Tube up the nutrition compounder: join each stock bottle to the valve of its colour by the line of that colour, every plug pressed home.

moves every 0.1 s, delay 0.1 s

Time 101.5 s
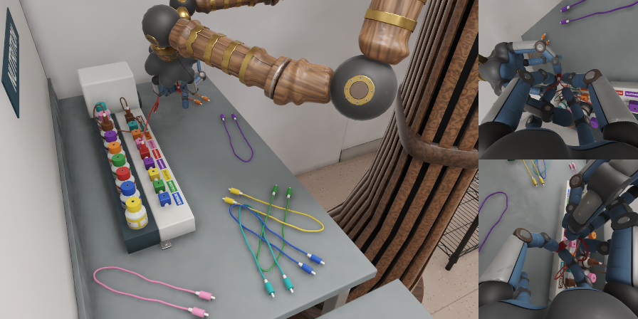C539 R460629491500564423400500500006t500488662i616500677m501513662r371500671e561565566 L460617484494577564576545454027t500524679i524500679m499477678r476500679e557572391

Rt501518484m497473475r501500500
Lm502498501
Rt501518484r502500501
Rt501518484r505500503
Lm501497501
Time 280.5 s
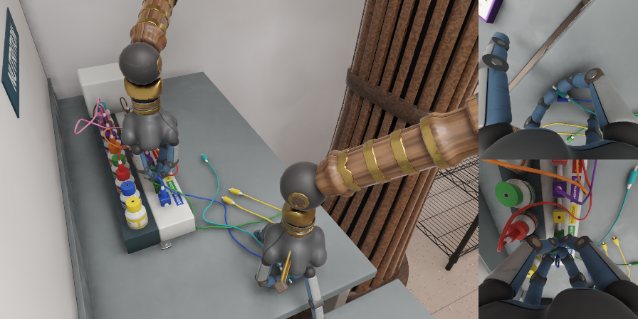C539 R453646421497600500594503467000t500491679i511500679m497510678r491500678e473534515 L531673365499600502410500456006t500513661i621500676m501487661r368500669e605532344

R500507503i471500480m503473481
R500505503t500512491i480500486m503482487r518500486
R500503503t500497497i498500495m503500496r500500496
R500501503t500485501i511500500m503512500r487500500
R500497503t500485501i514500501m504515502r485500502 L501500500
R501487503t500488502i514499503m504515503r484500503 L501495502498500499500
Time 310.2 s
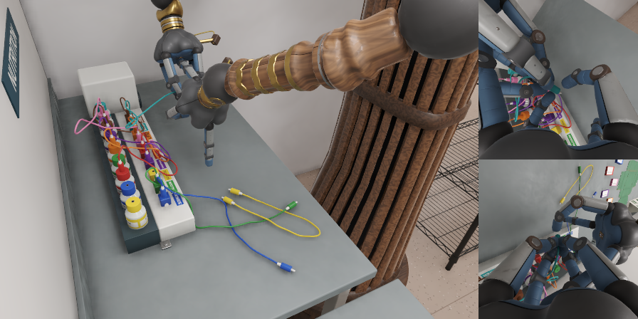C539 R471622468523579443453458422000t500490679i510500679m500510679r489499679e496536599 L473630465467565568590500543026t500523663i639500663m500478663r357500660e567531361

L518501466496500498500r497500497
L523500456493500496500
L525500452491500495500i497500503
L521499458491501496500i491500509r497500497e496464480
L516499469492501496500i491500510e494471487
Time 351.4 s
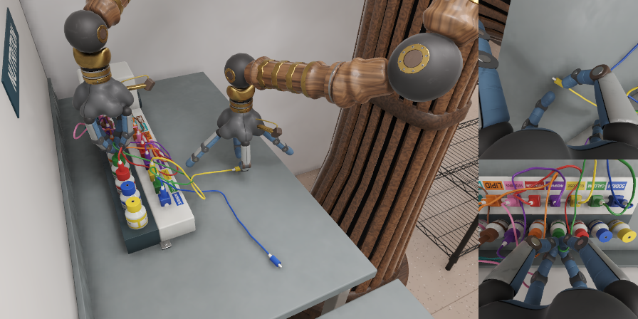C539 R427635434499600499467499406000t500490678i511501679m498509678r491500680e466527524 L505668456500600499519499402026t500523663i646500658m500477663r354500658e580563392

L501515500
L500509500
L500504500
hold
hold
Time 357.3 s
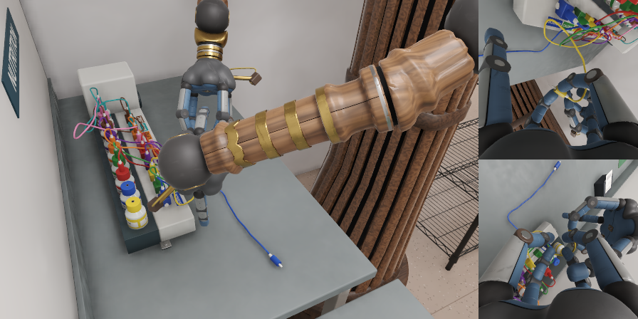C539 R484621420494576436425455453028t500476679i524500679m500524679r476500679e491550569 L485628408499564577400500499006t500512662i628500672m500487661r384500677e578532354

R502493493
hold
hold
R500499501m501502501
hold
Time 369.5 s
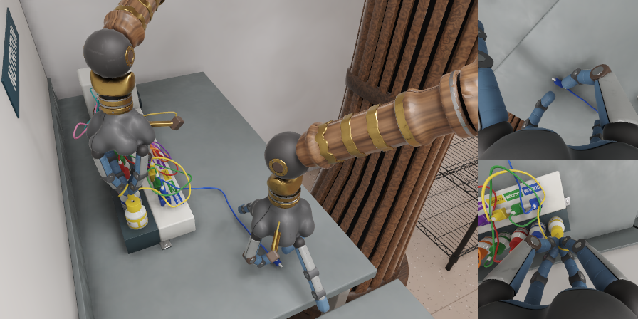C539 R445633395496599491443490418000t500490678i509502680m500509680r490503679e476530498 L526668375500600500414500449026t500523663i646500657m500477663r354500658e597526342

R502502502 L500515501500503500500
R501505502 L500508501t500497500m500503500
R501506503 L501504502t500495500m500505500
R501507503 Lt500495500m500505500
Lt500495500m500505500
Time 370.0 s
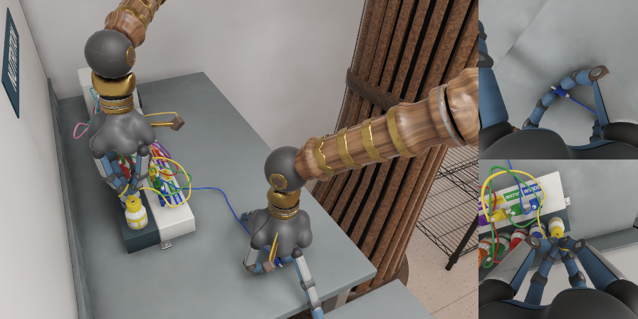C539 R445633395495599490443489418000t500490678i508502680m500509680r490503679e476530498 L526674375500600500412500452019t500519663i646500657m500480663r354500658e596531346

Lt500495500m500505500
Lt500495500m500505500
Lt500499500m500501500
Lt500494494i497500503m500511491r503500503
Lt500487488i493500506m500521481r507500506
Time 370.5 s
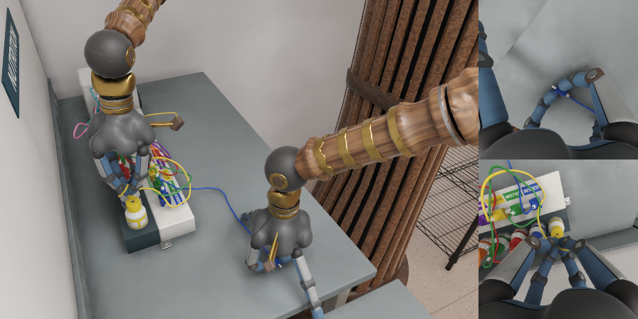C539 R445633395495599490443489418000t500490678i508502680m500509680r490503679e477530498 L526674374500600500412500452011t500515663i646500657m500484664r354500658e596531346

Lt500482484i492500506m500528474r507500506
Li492500506m500526477r508500506
Li492500506m500525479r508500506
Li492500505m500525478r508500506
Li492500505r508500506
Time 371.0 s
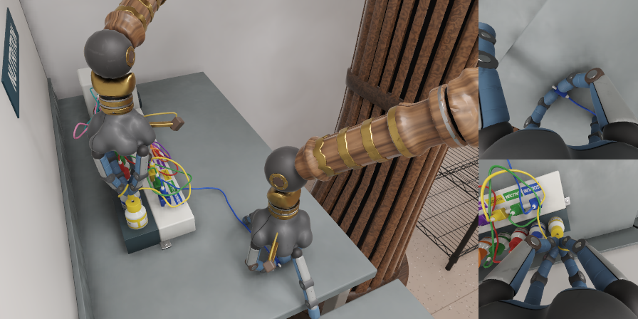C539 R445633395495599490443489418000t500490678i508502680m500509680r490503679e476530498 L526674375500600500412500452006t500513661i635500666m501487660r362500664e596531346

R502505503 Li492500505r508500506
R502503503 Li492500505
R501500502 Li492500505r508500506
R501498502 Li491500504
R500499503 Li492500504r507500505
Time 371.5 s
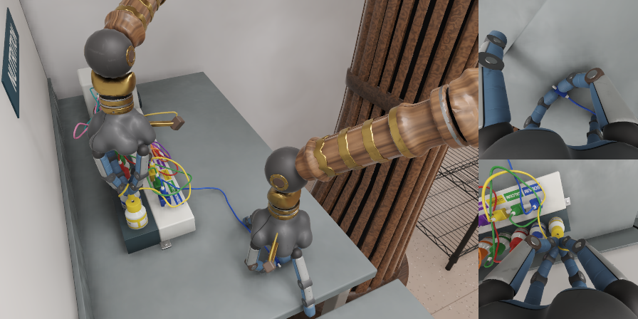C539 R445633395496599490443490418000t500490678i508502680m500509680r490503679e476530498 L525674375500600501412500452006t500513661i622500674m501487660r364500666e596531346

R500500503
R501502502
R501505502
R501506502
R501507503
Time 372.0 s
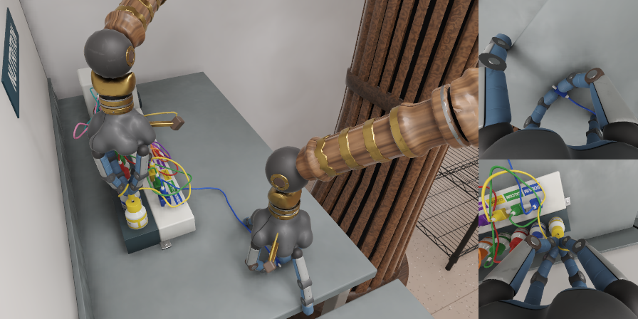C539 R445633395496599490443489418000t500490678i508502680m500509680r490503679e476530498 L526673375499600501412500452006t500513661i618500676m501487660r366500667e597531346

hold
hold
hold
R501503502e500497493
R501498502
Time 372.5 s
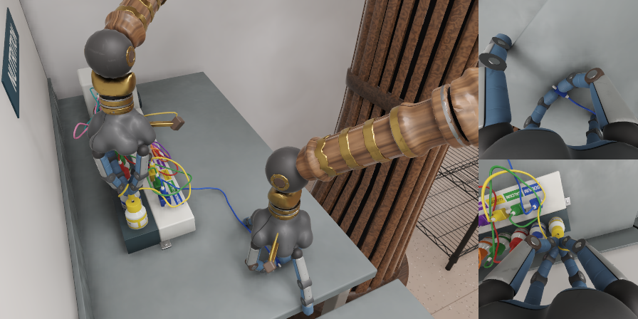C539 R445633395496599490443489418000t500490678i508502680m500509680r490503679e477531498 L526673375499600501412500452006t500513661i618500676m501487660r366500667e597531346

R500491502
R501483501
R501482501
R501486501
R500492501
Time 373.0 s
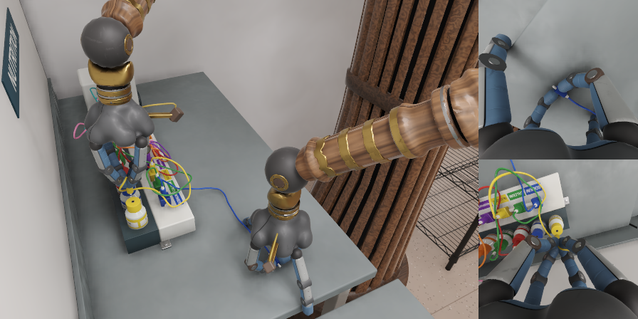C539 R446627395496599490443490418000t500490678i508502680m500509680r490503679e474528500 L525673374500600501412500452006t500513661i618500676m501487660r366500667e597531346

hold
hold
R501499502
hold
R501501502
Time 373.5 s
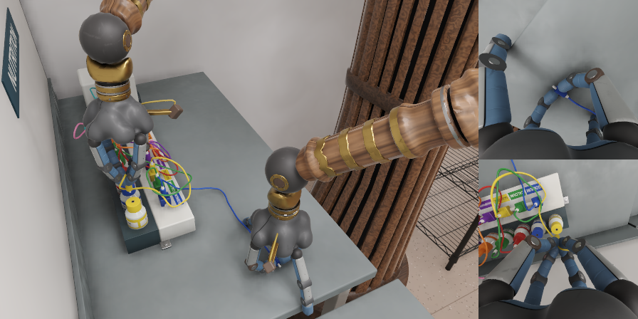C539 R445626395496599491443490418000t500490678i508502680m500509680r490503679e474528500 L526673374500600501412500452006t500513661i618500676m501487660r366500668e597531346

R501504501
R501508501
R501511501
R501512501
R501510501
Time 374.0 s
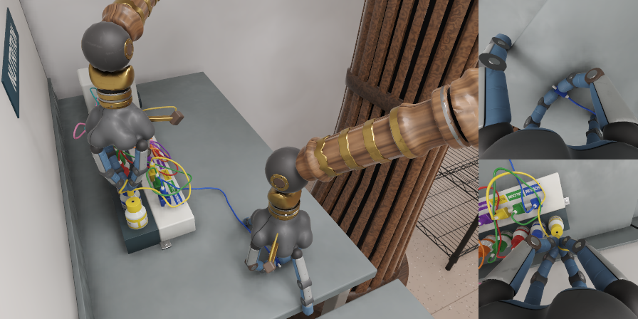C539 R446630395496599491443490418000t500490678i508502680m500509680r490503679e475529499 L526673374500600501412500452006t500513661i618500676m501487660r366500668e597531346

R501507502
R501506502
R501505502
R501505502
R501505502
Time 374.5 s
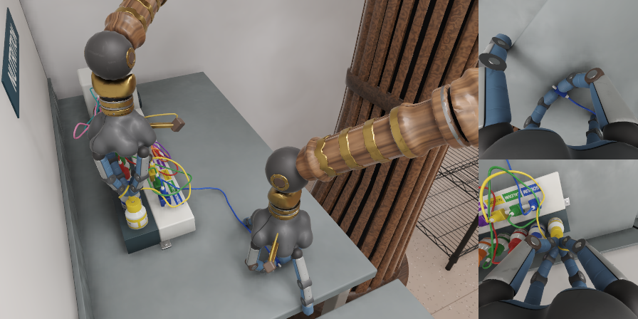C539 R446633394496599490443490418000t500490678i508502680m500509680r490503679e477530497 L526673375499600501412500452006t500513661i618500676m501487660r366500668e597531346

hold
hold
hold
R501505502
R502507502
R502509502
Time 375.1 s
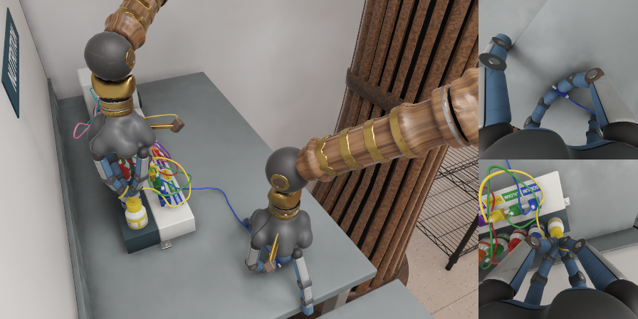C539 R445634394496599490443489418000t500490678i508502680m500509680r490503679e477530497 L526673374499600501412500452006t500513661i618500676m501487660r366500668e597531346

R502512502
R502513502
R502513503
R501511503
hold
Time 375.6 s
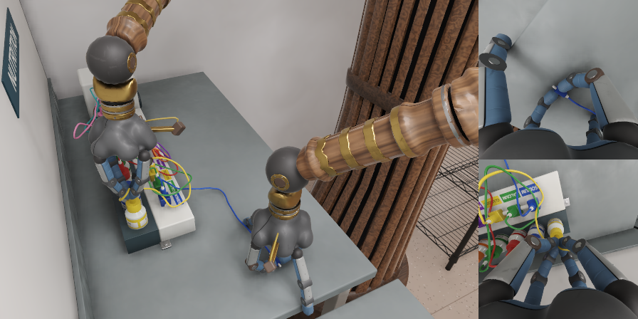C539 R446635394495599490443489418000t500491678i508502680m500509680r490503679e478531496 L526673375499600501412500452006t500513661i618500676m501487660r366500668e597531346

hold
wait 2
R501509503e502499492
R501508503t500518488i469498477m500469477r530497479
R501505502t500511492i479498484m500479484r521497485
R502502503t500497498i499498494m500499494r501497495
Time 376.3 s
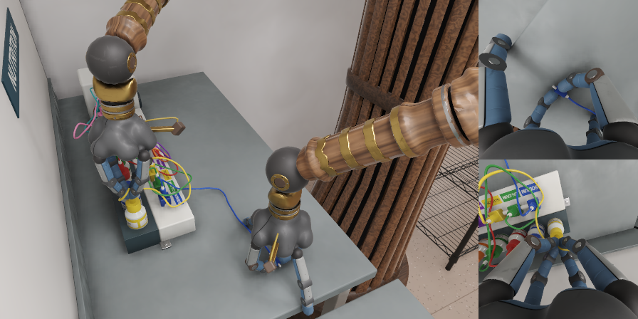C539 R446635394495599490443489418000t500490678i508502680m500509680r490503679e477530495 L526674374499600501412500452006t500513661i618500676m501487660r366500668e596531346

R501500503t500487501i514498499m500513498r488497499
R501496502t500485503i516498500m500515500r486497501 L501499501
R502487503t500487503i516499502m500517502r485498503 L500494503499500500500
R504479506t500496501i507500501m500512502r493499502 L499487506501500501500
R509474514497499499500i501500501m500508501 L495473514506500504500
